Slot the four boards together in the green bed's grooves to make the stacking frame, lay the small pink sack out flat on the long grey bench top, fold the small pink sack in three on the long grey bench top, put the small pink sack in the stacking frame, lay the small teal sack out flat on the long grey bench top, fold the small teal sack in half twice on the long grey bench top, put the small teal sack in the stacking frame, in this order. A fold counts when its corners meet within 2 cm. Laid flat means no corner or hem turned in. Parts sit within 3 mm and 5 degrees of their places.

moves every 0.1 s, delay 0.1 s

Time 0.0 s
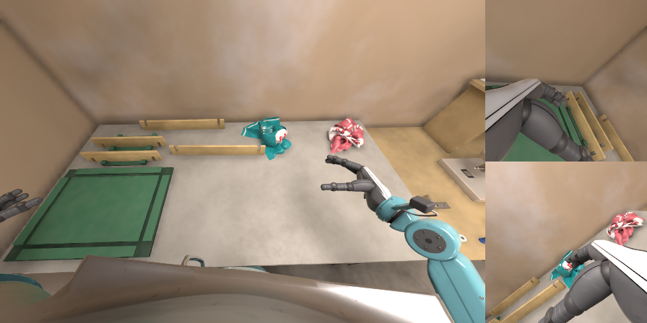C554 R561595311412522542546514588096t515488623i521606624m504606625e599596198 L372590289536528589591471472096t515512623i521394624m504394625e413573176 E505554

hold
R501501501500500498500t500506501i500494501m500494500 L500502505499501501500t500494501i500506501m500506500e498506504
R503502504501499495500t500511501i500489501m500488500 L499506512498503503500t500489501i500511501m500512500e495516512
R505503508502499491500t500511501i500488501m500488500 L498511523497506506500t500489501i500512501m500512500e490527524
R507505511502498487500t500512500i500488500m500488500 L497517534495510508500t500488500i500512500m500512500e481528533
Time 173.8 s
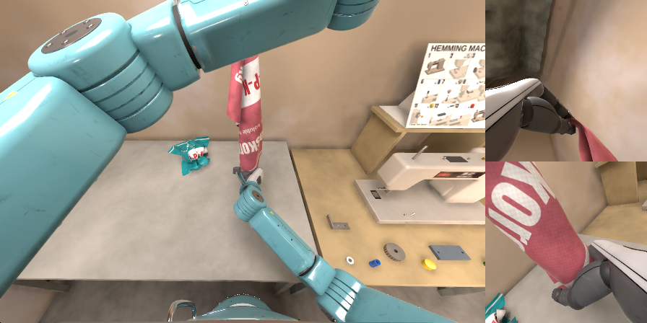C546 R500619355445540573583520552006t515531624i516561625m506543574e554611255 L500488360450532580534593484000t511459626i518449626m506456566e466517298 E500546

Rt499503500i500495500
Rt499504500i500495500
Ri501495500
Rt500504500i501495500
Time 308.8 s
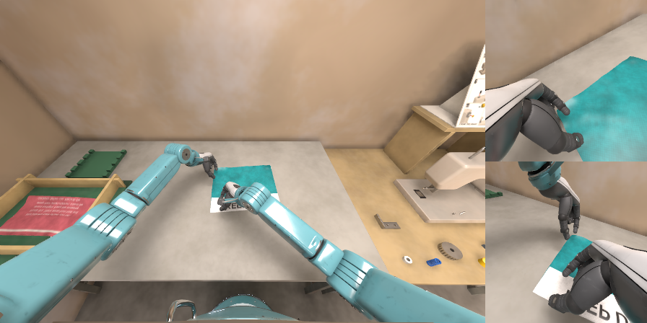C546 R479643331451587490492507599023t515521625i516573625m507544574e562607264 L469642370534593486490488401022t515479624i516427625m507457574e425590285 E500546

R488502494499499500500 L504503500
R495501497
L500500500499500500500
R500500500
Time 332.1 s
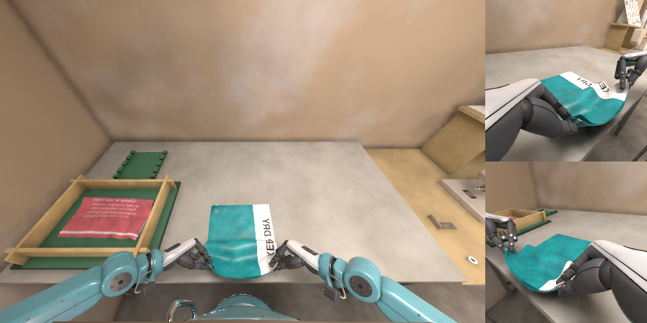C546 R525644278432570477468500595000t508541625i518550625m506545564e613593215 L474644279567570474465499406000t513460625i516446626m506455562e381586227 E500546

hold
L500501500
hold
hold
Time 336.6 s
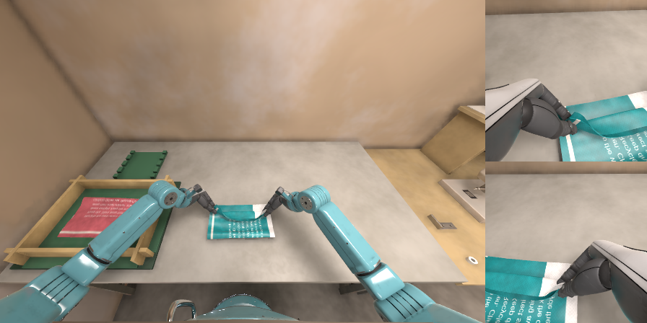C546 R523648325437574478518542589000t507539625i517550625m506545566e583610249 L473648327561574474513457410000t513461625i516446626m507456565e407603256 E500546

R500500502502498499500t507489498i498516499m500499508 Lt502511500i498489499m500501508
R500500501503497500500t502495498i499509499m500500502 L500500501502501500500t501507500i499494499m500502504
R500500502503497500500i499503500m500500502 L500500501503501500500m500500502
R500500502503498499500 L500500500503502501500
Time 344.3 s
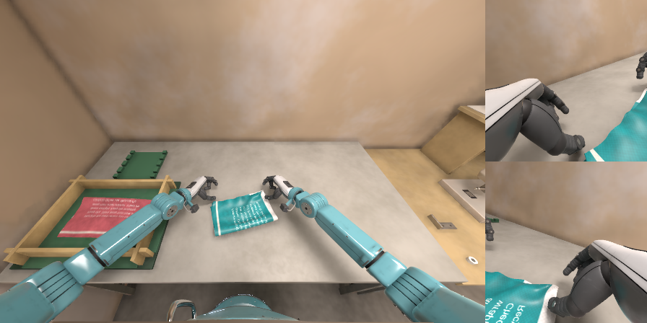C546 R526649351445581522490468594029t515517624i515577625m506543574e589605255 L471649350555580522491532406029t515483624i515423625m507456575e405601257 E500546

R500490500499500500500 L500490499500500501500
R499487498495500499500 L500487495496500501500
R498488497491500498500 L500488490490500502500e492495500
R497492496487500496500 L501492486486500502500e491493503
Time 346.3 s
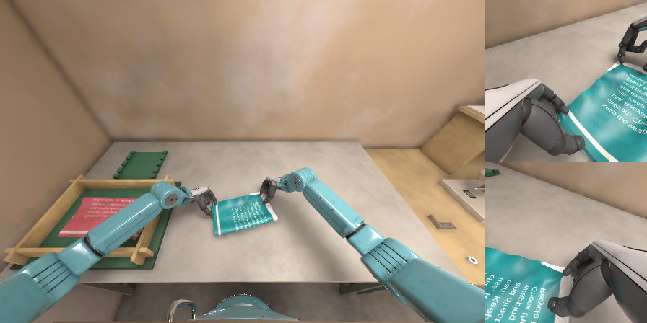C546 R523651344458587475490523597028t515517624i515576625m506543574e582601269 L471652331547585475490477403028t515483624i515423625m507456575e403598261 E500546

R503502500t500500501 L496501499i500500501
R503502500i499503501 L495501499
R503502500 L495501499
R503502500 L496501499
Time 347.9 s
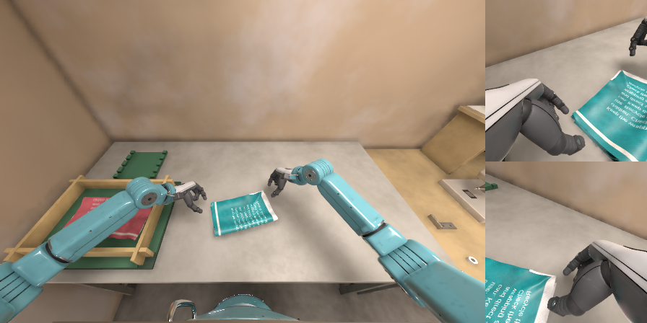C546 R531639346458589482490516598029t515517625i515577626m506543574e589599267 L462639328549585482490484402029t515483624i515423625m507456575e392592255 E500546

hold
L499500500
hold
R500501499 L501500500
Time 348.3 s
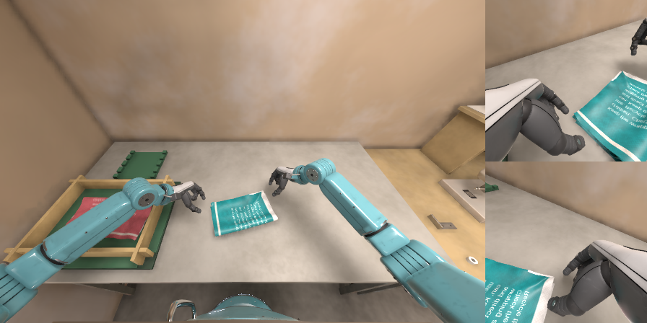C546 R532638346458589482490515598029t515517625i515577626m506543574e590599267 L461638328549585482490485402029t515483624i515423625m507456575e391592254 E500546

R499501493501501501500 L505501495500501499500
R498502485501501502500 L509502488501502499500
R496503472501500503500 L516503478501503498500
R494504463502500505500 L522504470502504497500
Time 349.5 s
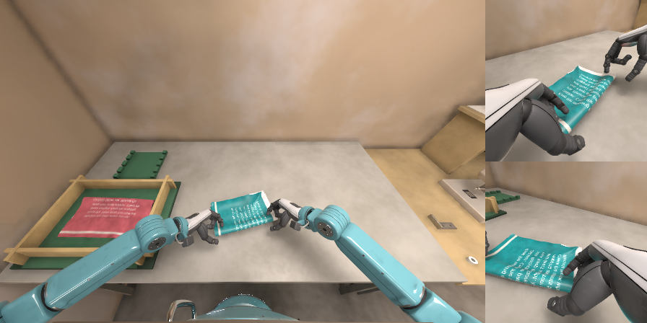C546 R527645314447584488489508599029t515517625i515577626m506543574e599605238 L480645303554582480477492403029t515483624i515423625m507456575e393598241 E500546

R500514499 L500513498
R500508499 L501508498
R501504499500499500500 L500504499
R501501498 L500502498500501499500
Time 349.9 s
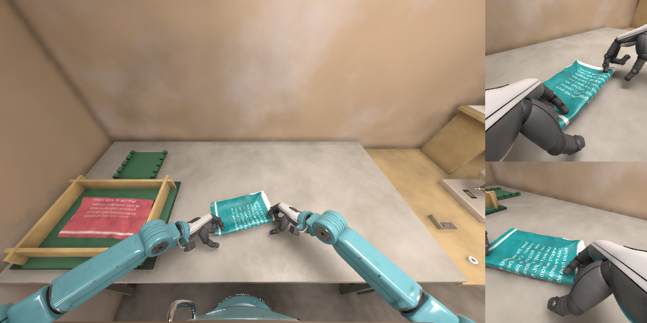C546 R527650314446583487489508599029t515517625i515577626m506543574e598605236 L480650302554581480476492403029t515483624i515423625m507456575e394599240 E500546

R501500497500499500500 L501501497
R502500495500499501500 L501500496500501500500
R502500495500498501500 L501500495499502500500
R502500495 L501500495
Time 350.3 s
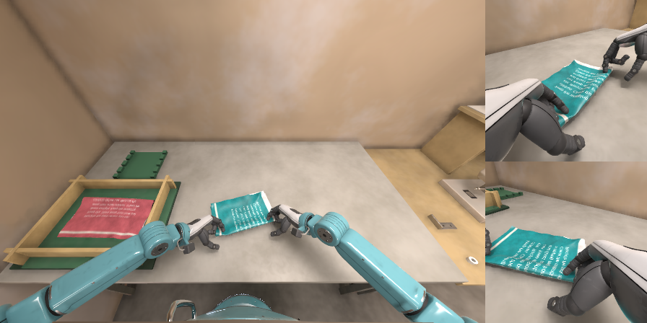C546 R528650312446583486487508599029t515517625i515577626m506543574e600605236 L481650301555581479474492404029t515483624i515423625m507456575e394599240 E500546

L500500497500501499500
R501500498500499500500 L500500497
R501497499 L500497499500501500500
R500493500 L501493500
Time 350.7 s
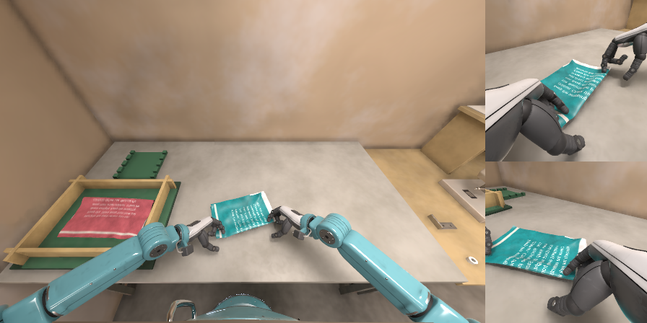C546 R528650311446583485485508599029t515517625i515577626m506543574e601604235 L481650299555580478473492404029t515483624i515423625m507456575e393598240 E500546

R500488501 L500487501
R500483504 L498483503500499500500
R500483512500502499500 L494483510500496501500
R499486520500504498500 L490486517500494502500
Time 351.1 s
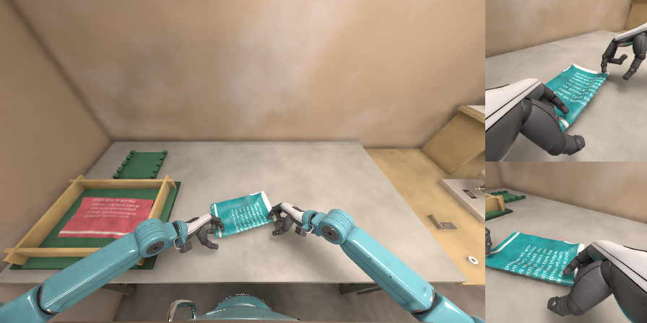C546 R528644312446583486485507599029t515517625i515577626m506543574e602603236 L480645300555581478474492404029t515483624i515423625m507456575e392597241 E500546

R499491519500504498500 L491491515500495502500
R500495513 L494495510501497501500
R500497506 L497497505
L499499502500499500500
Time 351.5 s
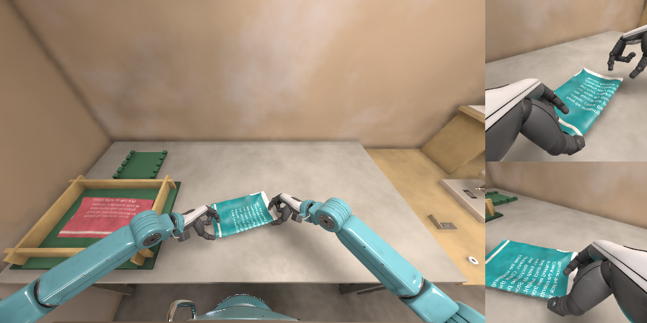C546 R528641319447584488490508599029t515517625i515577626m506543574e599604241 L477641306554582482480492402029t515483624i515423625m507456575e391596242 E500546

hold
hold
hold
Le508508492
Le517516483
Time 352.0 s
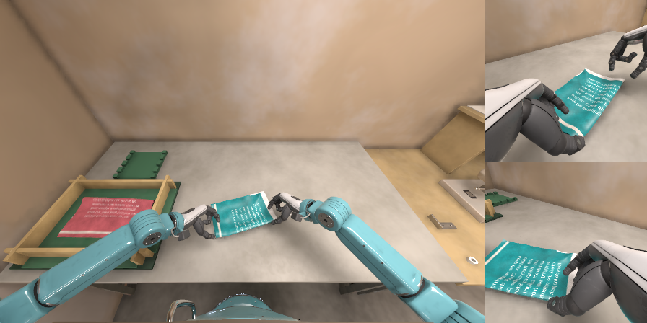C546 R528641319447584488490508599029t515517625i515577626m506543574e599604242 L477641306555582482480492402029t515483624i515423625m507456575e391596242 E500546

Le523520479
Le526520479
Le530519480
Le533518481
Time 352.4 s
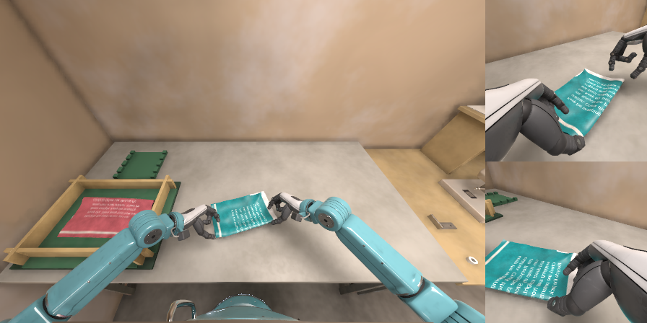C546 R528641319447584488490508599029t515517625i515577626m506543574e599604242 L477641306555582482480492402029t515483624i515423625m507456575e400604234 E500546

Le533516483
Le522510490
hold
hold
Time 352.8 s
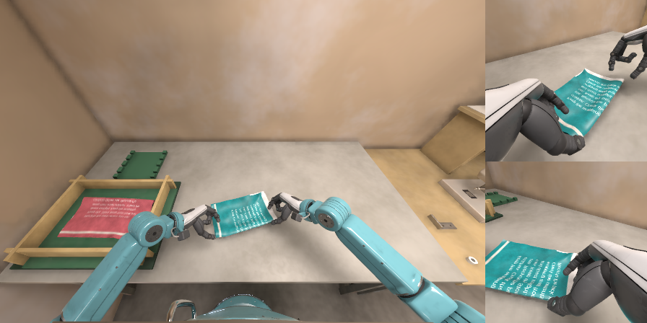C546 R528641319447584488490508599029t515517625i515577626m506543574e599604242 L477641306555582482480492402029t515483624i515423625m507456575e412610228 E500546

R499505500 L501504500
R498510499 L502510499500501500500
R496518498 L504518498
R495523497 L504523498
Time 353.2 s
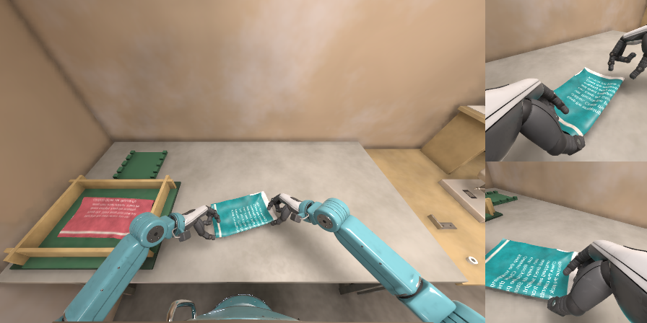C546 R528643319447584488490508599029t515517625i515577626m506543574e599604241 L477643306554582482480492402029t515483624i515423625m507456575e412610227 E500546

R496522498 L503522499
R499518499 L502518499
R500513500 L501513500
R500509499 L500508499
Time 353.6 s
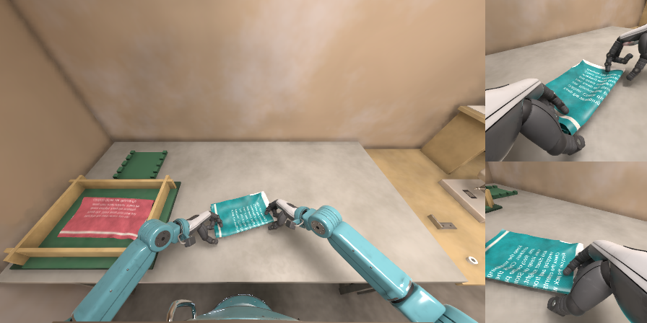C546 R526652318447584488490508599029t515517625i515577626m506543574e596606240 L479652306554582482480492402029t515483624i515423625m507456575e414611226 E500546

R500505493499499501500 L499505495500502499500
R501504485498496501500 L498505490499504499500i500499501
R502505474498493503500i499499499 L497504481498506498500i500500501
R503505465497490504500 L496504474497507497500
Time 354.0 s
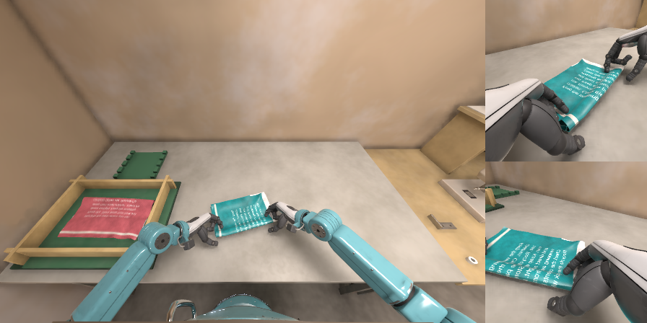C546 R526653317446583488488507599029t515517625i516578626m506543574e597606239 L478653305555581482478493403029t515483624i515422625m507456575e413610226 E500546

R503505460497489504500i499497499 L495505470496508497500i499503500
R503504460497488504500 L495505470496509497500i499504500
R504504459496488504500i499497500 L495505470496509497500i499505500
R504504459496488505500 L495505469497509497500i499506499
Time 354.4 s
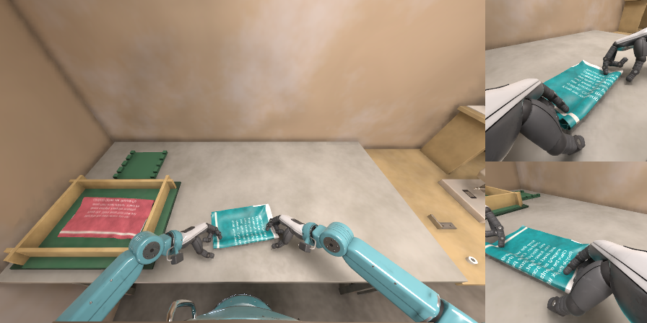C546 R527653301444580478473507596029t515517625i515578625m506543574e606600233 L476653294557578474467493406030t515483624i516420626m507456575e405606221 E500546

R504504459496488505500 L495505469497509497500
R503504459497488504500 L495505469496510497500e488491491
R503504460497489504500 L495505470497509496500i498504500
R503505463499489505500i499498501 L495505472499508496500i498503500
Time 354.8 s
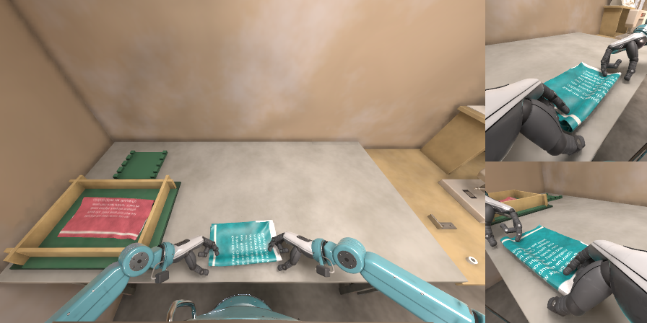C546 R529653287442575468459507591029t515517625i515577625m506543574e615593230 L475653283557575467457494410028t515483624i516424625m507456575e399602217 E500546

R502506473505492507500 L497506479505506494500
R502507484511496509500 L498508486510504491500
R502509489513499510500 L498509490513501490500i499502500
R501509491514500510500t501504500i500494500 L499509491514500490500t500497500
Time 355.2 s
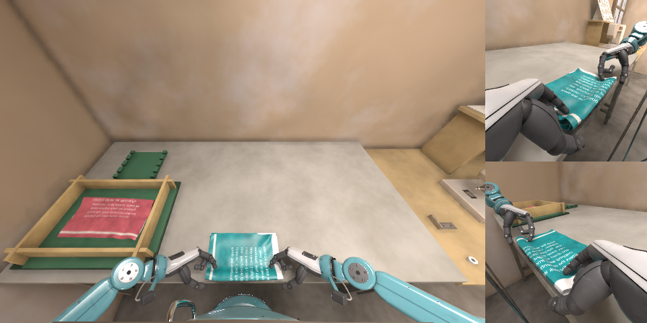C546 R529654274438571467448494585029t515517625i515578626m506543574e618590226 L473654274562571467448506415028t515483624i515424625m507456575e396599212 E500546

R501508492514500509500t501506499i500497499 L499509491514501491500t500495500i500501500
R501507493512499508500 L500508492512501493500i500501500
R501506495508499505500t500505499 L501505495508500495500t500496500i501501500
R500503496505500503500t500503500i500499500 L501503496504500497500t500496500i500501500
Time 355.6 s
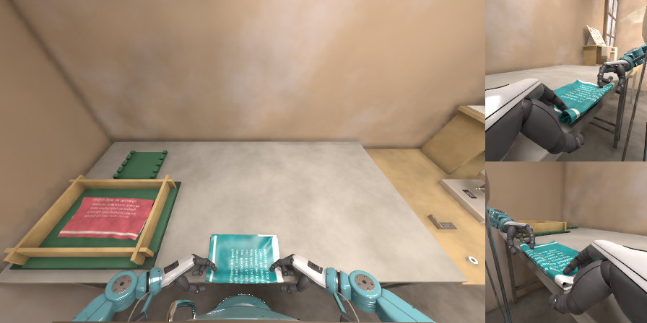C546 R529656272428567481450470581025t515521624i515578626m506543574e609596212 L473656272572567481450530419026t515480624i515421626m507456575e403600204 E500546

R499502497503500502500i499500500 L501502497503501498500i500501500
R499502497502500502500t500502500i499500500 L501502497503501498500t500497500
R499501498503500502500t500501500i500496500 L501502497503501498500t500499500i500504500m500501499
R499501497503499502500t500505499i501491499m500500498 L501501497503500498500t500495499i500509499m500501497
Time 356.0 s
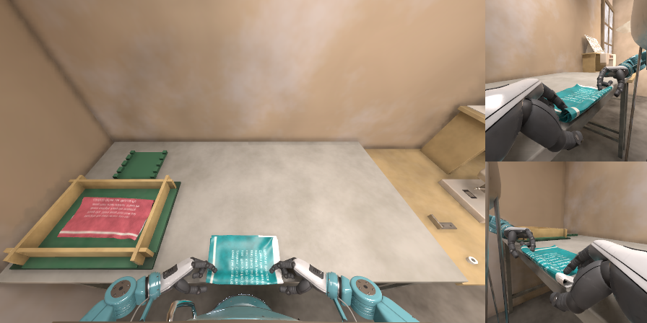C546 R529657271426565485452463579022t516524624i515579625m506543574e605597208 L473657271574565486452537421023t516476624i515420626m507456575e406601202 E500546

R499501497503499503500t499501500i500495500m500500501 L501501497503500497500t500499500i500505500m499500500
R499501498503500503500t499502500i500495500m500500501 L501501497503501497500t500497500i500505500m500500501
R499501498505500503500t500501501i500496500 L501501498504501497500i500505500
R499501497506499504500i500495500 L501501498506500496500t500497500
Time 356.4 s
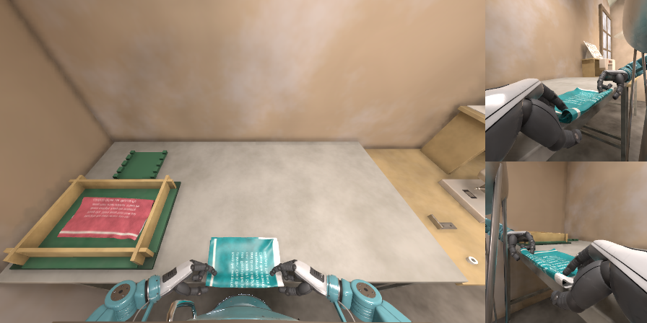C546 R529657270423563487453458577018t515527624i515575625m506543574e602599206 L474657270577563488453542422018t516474624i515424625m506457573e409602201 E500546

R499501497508499505500t500503500i500495500 L501501497508500495500i500506500
R500501497509500505500t500504500i500495500 L501501497509500495500t500497500i500506500
R499501497509501505500t500504500i500494500 L501501498509500495500
R499501497509500506500t500503500i500494500 L500501498509500494500t499497500i500506499
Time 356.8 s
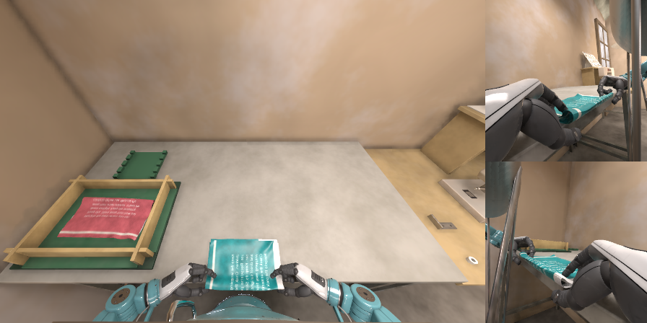C546 R528657269419559494456446572013t515529624i515571626m506543574e597601204 L474657269581559495456554428013t516471624i515429626m507457574e413604200 E500546

R499501498509500506500t500503500i500494500 L500501497509501494500t499497500i500506499
R500501498509500505500t500504500i500494500 L501501497509501495500t499497500i500506500
R499500498508500505500i500493500 L501501498509500495500t500497500
R499500498508500505500t500504500i501493499 L501500498508500495500t500497500i500505500
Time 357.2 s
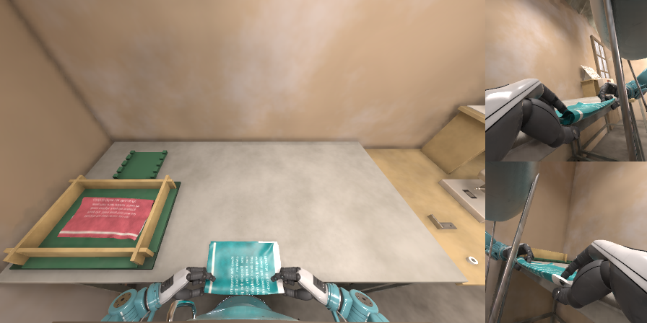C546 R528657268415552502461433564007t515533624i515566626m506543574e591604203 L475657268585552502461567437007t515468624i515434625m507457574e418606201 E500546

R499500498508500505500t500504500i501492499 L501500498508500495500t500497500i500507500
R499500498508500505500t500504500i501492499 L501500498507500495500t500497500
R499500498506499504500t499504500 L501500498506500496500t500496500i501507500
R499501499504499503500t500505500i501494500 L501500499505500497500t500496500i501508499
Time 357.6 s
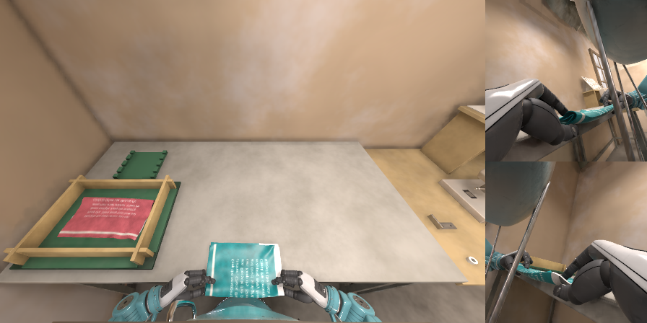C546 R527657268411545508467423555000t516537625i516560626m506543575e587606204 L475657268589545508467576445002t515465624i515438626m507457575e421608203 E500546

R500501499502500501500t500506500i501493500 Lt500496500i501509499
R500500500501500500500t500507499i500497499 Lt500495500i501506499
Rt500508499 Lt500494500i501504499
Rt500508499 Lt500492499
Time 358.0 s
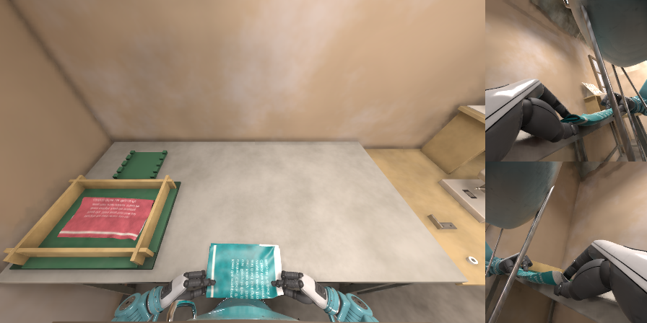C546 R527656267410542510469420551000t515539626i516558627m506543575e586607205 L475657268590542510469580449000t515463625i515441627m507457575e422609204 E500546

R500501500t501507497i502488497m500500499 Lt500491499
Rt502510495i503483495m500500497
Rt502515493i504478493 Lt500494497i501510497m500500499
Rt502516494i503479493m500500497 Lt501489495i502516495m500500497
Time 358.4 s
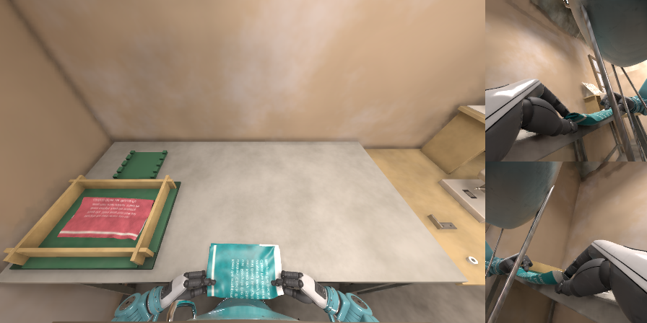C546 R527656267410542510468420551000t515541625i516558627m506544574e586607205 L476657267590542510469580448000t515459626i516439627m507457575e422609204 E500546

Rm500500497 Lt501483494i503523493
Rm500500497 Lm500500497
Rm500500497 Lm500500497
Rm500500497 Lt502482494m500500497
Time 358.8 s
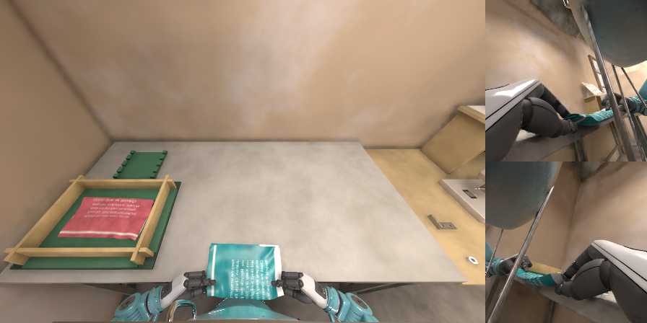C546 R527656268410542510469420551000t514541625i516557627m506544570e586607206 L476656268590542510469580449000t514460625i515441627m507457572e422609204 E500546

R500501500498500499500m500500497 L500500500499500501500m500500497
R500496502496500497500m500500497 L500496502496500503500m500500497
R499490505493500495500m500500497e515491492 L501490504492501505500m500500497
R499482508488500493500m500500497 L502481507488501507500m500500497
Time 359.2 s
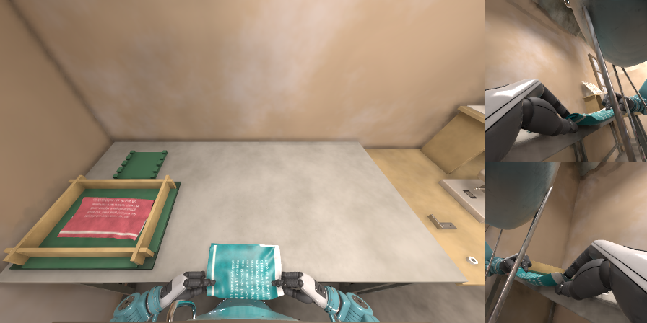C546 R527656268410543509467422553000t514541625i516556627m506544566e587606204 L475656268590543509468578447000t515459626i515442627m507456568e422608203 E500546

R498474510485500491500m500501498 L502474510485500509500m500500497
R498470513484500490500 L502471513484499510500e470484493
R498469516484500490500m500501499 L502469516485499510500m500499498
R499468522485501491500 L501468522485500509500
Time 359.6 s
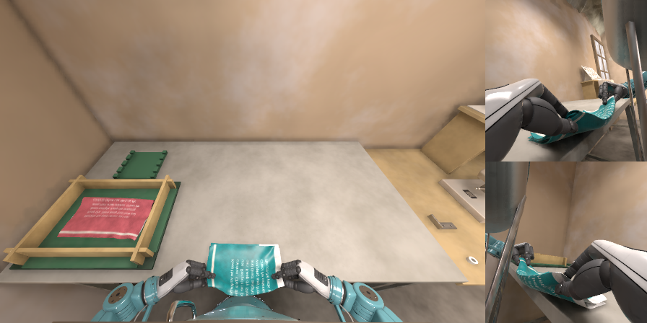C546 R527646272417555498458439567000t514540625i516556627m506544563e599600202 L476647271583555499458561433000t515459626i516443627m507456564e412603198 E500546

R499467526486501492500 L501467526485500508500
R498467528486500492500e543472553 L501467528486499508500m500499499
R498467530487501492500e539468561 L501467530487498508500
R500467534489502493500e529467560 L500467534488498507500
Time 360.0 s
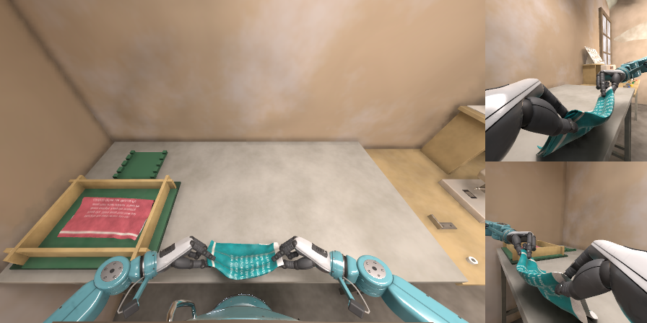C546 R526633281425564485451460578000t514540625i516555627m506545563e617590218 L476633281575564486451540422000t515459626i516443627m507455563e396597209 E500546

R500466538490503494500e517473553 L500467538490497506500
R499466541491504494500 L499467541492496506500
R495469543493505495500 L496468544494496506500
R488472542495508495500 L490471546496495506500
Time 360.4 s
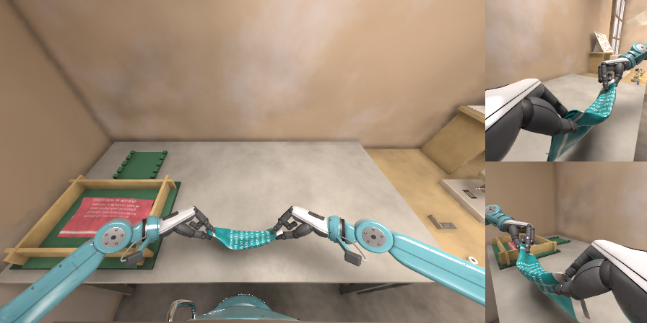C546 R526621294430569479450475583000t514540625i516555626m506545563e625579241 L476621294570569479451525417000t515459626i516443627m507455563e389595229 E500546

R481477540498511494500 L483477545499494507500
R473483537501514493500 L475483543503494507500
R468488534503516493500 L470487542506493508500
R465490533504517493500 L468489541507493508500
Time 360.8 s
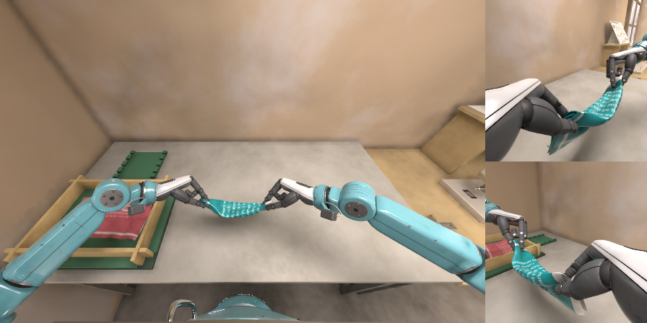C546 R520611311434573483459484590000t514540625i516555626m506545563e616585253 L471610313564574481455517412000t515459626i516443627m507455563e388593244 E500546

R464490532505517494500 L467490541508493508500
R463491531505517494500 L466491541508494508500
R463492531505517493500 L466491541508494509500
R462492531505517493500 L467491541508493509500
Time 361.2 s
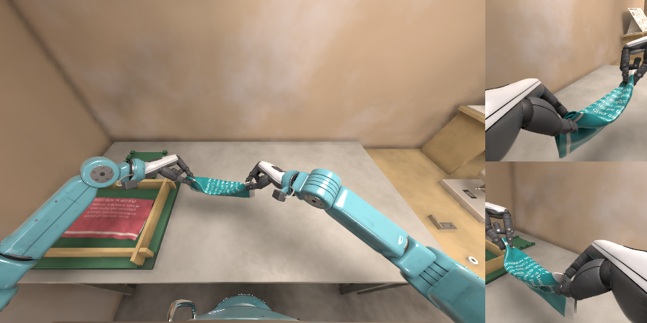C546 R506606326439580503480481596000t514540625i516555627m506545563e594598264 L457606332556583495461521410000t515459626i516443627m507455563e387588252 E500546

R462493531505517493500 L467491541508493509500
R462493530505517493500 L467491540508493508500
R462493530504517493500 L468492540508493508500
R462493529504516493500e445482523 L468492540507493508500
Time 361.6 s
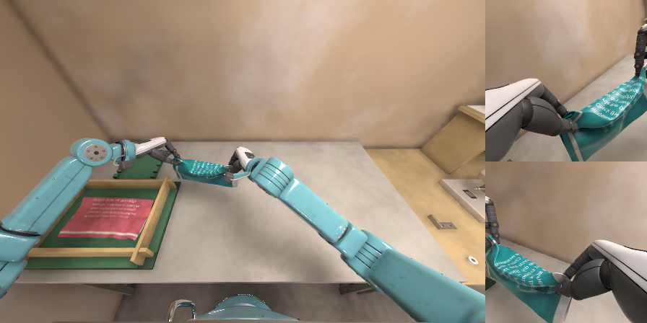C546 R490603341450584522502476597000t514540625i516555627m506545563e568601274 L442603350545589509466526410000t515459626i516443627m507455563e387585260 E500546

R465494527504515493500e456472527 L470492537507494508500
R471495523504512494500e467468527 L475493531506495507500
R478497518503509495500e475471521 L481495523505496505500
R486499512502506497500e483479513 L488496515503497504500
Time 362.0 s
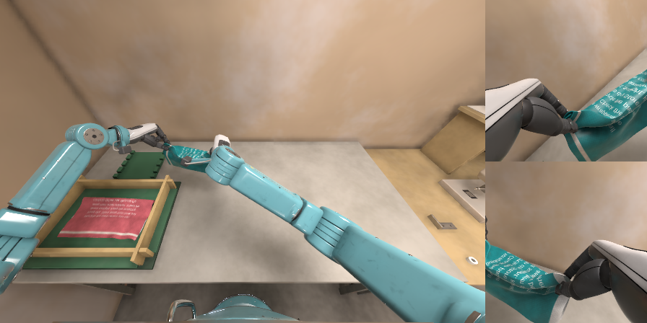C546 R475599354466586538522468592000t514540625i516555627m506545563e549590285 L428599368533592522471532410000t515459626i516443627m507455563e390581268 E500546

R493500507501504498500e490488507 L493498509502498503500
R497501502 L497499504
hold
hold
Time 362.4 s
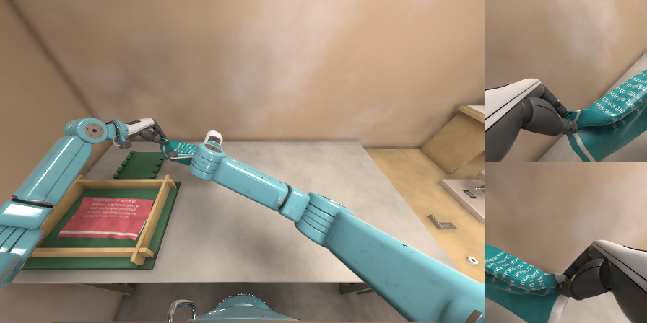C546 R471598358472586542527465590000t514540625i516555627m506545563e543584288 L424598373529592526473534410000t515459626i516443627m507455563e391580270 E500546

hold
hold
hold
R501501501
